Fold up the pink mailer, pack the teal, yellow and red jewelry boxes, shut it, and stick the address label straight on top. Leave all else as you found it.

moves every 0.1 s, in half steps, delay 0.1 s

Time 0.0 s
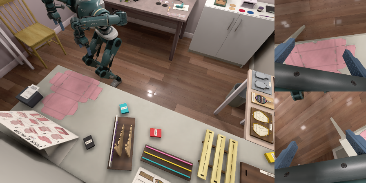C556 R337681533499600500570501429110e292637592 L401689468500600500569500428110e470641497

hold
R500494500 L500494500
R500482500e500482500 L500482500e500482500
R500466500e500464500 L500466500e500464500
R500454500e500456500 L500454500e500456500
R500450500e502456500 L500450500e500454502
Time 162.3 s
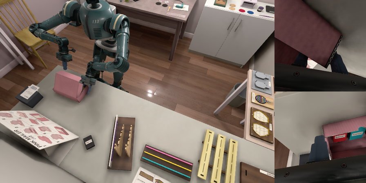C556 R356720450483590459592500461000e300674512 L397738406468560426593534488041e473670415

hold
hold
hold
R511504486489500506500 L504500499
R522508471475500512500 L507496497501502496497
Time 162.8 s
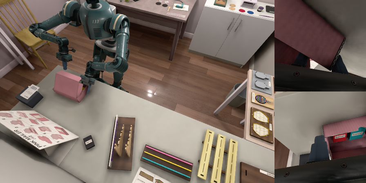C556 R356720450482589458592500461000e301675511 L396738406469560426593534488041e472670415

R526508468469500513500 L506492499496510487500
R526506468469500513500 L506490503490518478500e489472496
R523508466469500513500 L503490505489522473500
R517510463469500515500 L504490503489522472500
R513510462471500515500e522522478 L504492503487522471500
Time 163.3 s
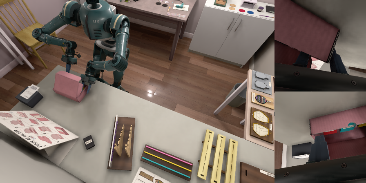C556 R362723441473571435592500461000e308682503 L397736407468560427595517473038e471664414

R507512461471500513500e520516481 L502494502489520473497
R497524451480500508500e515512486 L502496502493512484500
R487536441491500502500e512510490 L502498502497504493497
R480540441e507508495
R479538451e505506497 L498498500502500500497
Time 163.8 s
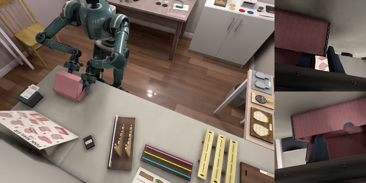C556 R362729427467556424592500460000e312686499 L398735407469560426592499461032e468661414

R482532464
R490524476 L500500500500498502497
R496514489
R498508498500498500500 L500500500500500500497
hold
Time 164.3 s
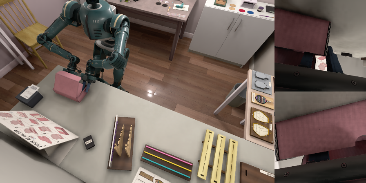C556 R359735420468555423592500461000e313687499 L398734407469560426592500461023e468661414

L500502500500500500497
hold
L500500500500500500497
hold
L500500498500500500497
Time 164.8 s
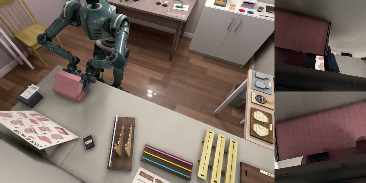C556 R359735419468555423592500462000e313687499 L398734408469560426592500461017e469661414

hold
L500500500500500500497
hold
R499508504 L500500500500500500497
hold
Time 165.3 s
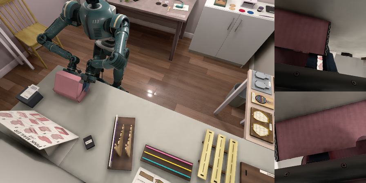C556 R359735419468555423592500462000e313687499 L398734408469560426592500461010e469661414

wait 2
R500506502
hold
L500498500500500498500
R497502504501502494500 L498490500497500493500
R497500506498502487500 L496478501496498487500
R495496505493500482500 L491462502493498480500e465468502
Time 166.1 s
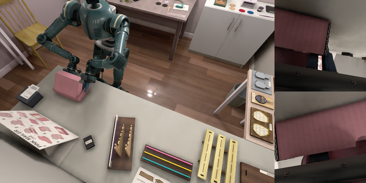C556 R359734420469555423592497461000e312687500 L397733408470560426592497461009e467659414

R493494505490500476500 L487452504490498476500e457460504
R491494506491500474500 L484448507488498475500e452462507
R491494506491500474500 L482450507490498476500e453466510
R491494506492500476500 L480452508490498476500e453470512
R493494505492498478500 L480458508490498478500e453472514
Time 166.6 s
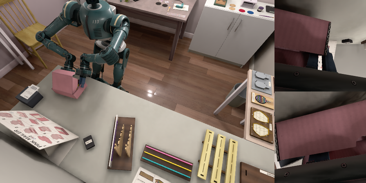C556 R357732421481553418589474462000e306687509 L394720409483558420589474462009e455649416

R493496505492498480500 L480464507492498480500
R493496505493500480500 L482468507493500482500
R495498505495500483500 L482472507495500485500
R495496503495500485500 L482474507495498485500
R495498503495500485500 L482476507494498487500
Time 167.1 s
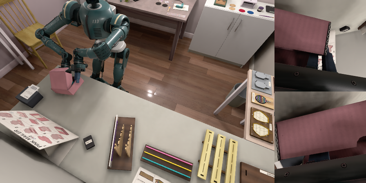C556 R354730422490550414583457465000e303687517 L389711411493554416583456465009e445644419

R495498503495500485500 L485478505494500489500
R495498503496500487500e493496517 L485482505494500489500
R495498503496500489500 L487484506496498489500
L491490502
hold
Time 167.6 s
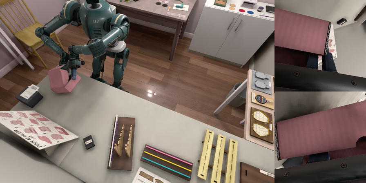C556 R353729422495547412577446467000e301687521 L385705413499551414577446467009e439642422

hold
hold
R507504497504500511500 L514518492504500511500
R511508496510500522500 L527538487508500522500
R514512492513500527500 L534552484511500528500e553524475
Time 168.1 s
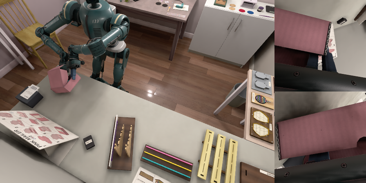C556 R354729422493548413580451466000e303687518 L387708412496552415580451466009e445644419

R514514492515500529500e517494450 L533556486513500531500e559526480
R513514494515500531500e520494449 L529558487513500531500
R513516494515500531500e523498451 L525560488513500529500
R511516496513500529500e525500456 L520558490511500527500
R511516498513500527500 L518554491512500525500
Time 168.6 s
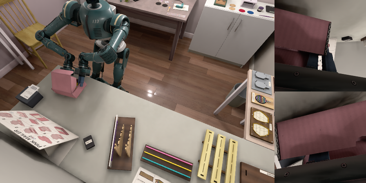C556 R357732421479554418590477462000e307686507 L394722409481559421590478462009e458651415

R507516497512500523500 L513546494510500522500
R505514497509500516500 L509538496507498516500
R502510498506500511500 L505526497504498509500
R502508500505500507500 L502514498503500507519
R502502502 L502506498
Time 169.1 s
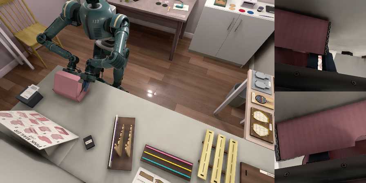C556 R359735420468555423592499461000e313687499 L397734408469560426592499461009e469661414

R502494509 L502500502
R508480522 L509486518e496488499
R516468535 L517470538500498498500
R521460551502500500500e494488501 L523460549505500497500
R524458555506500499500e494488499 L528458548511500496500
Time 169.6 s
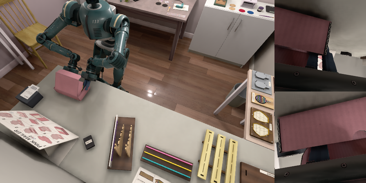C556 R362730426468556424592500461000e312685500 L400730413469561427592500461019e469658414

R522466547516502493500e497486495 L535466533520500492500
R520478536525502488500 L539474518527500487500
R518486532529500487500 L542480502529498485500
R521490530531500487500 L543482490531498485500
R519486530531500487500 L540482481531500487500e576458516
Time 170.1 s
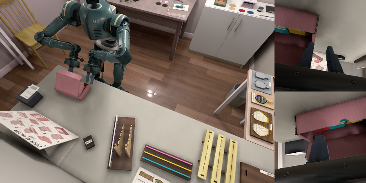C556 R367723438473572436592500461000e311682498 L410722419476578442592499461028e485648415

R519482528531500485500 L539482475531500487500
R518476524529500485500 L535482474531498487500
R515474517527500489500 L529484477527500489500
R508482510518500493500 L519492485515500495500
L507498495
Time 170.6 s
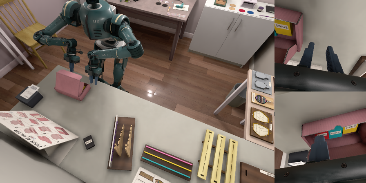C556 R372717444482589458592500461000e312679495 L420717412485592465592500461028e499641420

hold
L500500502500500498500
L500500500
hold
R502494498502500498540
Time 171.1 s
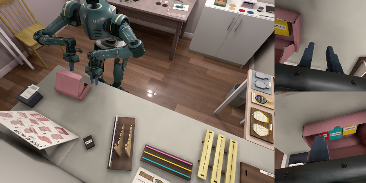C556 R372717444483590459592500461000e312679495 L420717412486593466592500461028e498641420

R508466491513500494540e506470481
R513436482524498490540e504426466 L498498498502502500500
R513422472531496487540e511406461 L492488478510508500500
R511426461531498485500e519424465 L484474456516516499540
R500458443520498490500 L477466447522522500540
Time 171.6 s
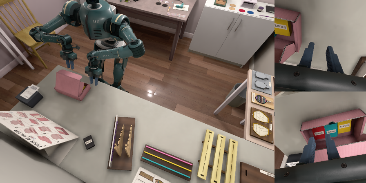C556 R374703439490597477593500463032e315662487 L419715409485594471590501457028e499640420

R488498433509498496500 L474464444524524500540e488490498
R488526447502500498500 L461468448524524500540e465492489
R491538472 L447478458522524500540e444504481
R497532493 L436490472522524500539e430508481
R503520507 L428498481524524500500
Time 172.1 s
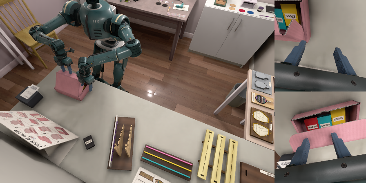C556 R373705427494599484593500463050e319663484 L408707395481598496579513440073e488640417

R506520513496500501500 L425502486524524500500
R507526516493500503500 L425504486522524502500
R507532518489500506500 L425504488516518501500
R504528513482500509500 L427504488510510500500
R504526513478500508500 L437504490504504501500
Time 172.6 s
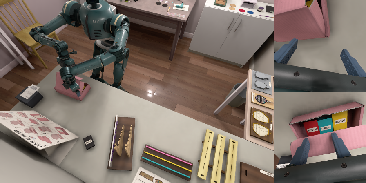C556 R374710430490597476593500463050e317667486 L387708391482596520565527429098e461647415

R504526513480500508500 L451504491
R502518509489500506500 L473502493
R501508504 L491500496
hold
hold
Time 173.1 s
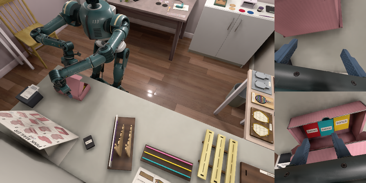C556 R375714432486592464593500463050e316669487 L378709390482596521565528429098e453649416

hold
hold
L500500498
hold
L500500498
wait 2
